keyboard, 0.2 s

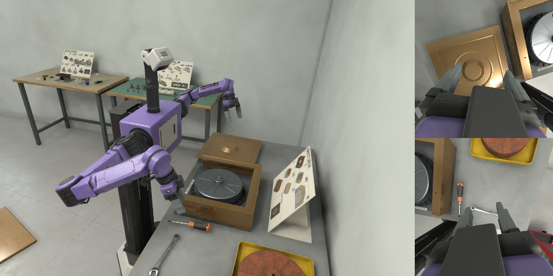R -73 671 737, 36 93 3, 6 1 -100, 54. L 190 666 1510, 27 93 -26, -70 0 -72, 94. Base. Camera 941, 2 47 88, 100 -3 0

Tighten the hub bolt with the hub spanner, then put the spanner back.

R> f20 e14 j2 x9
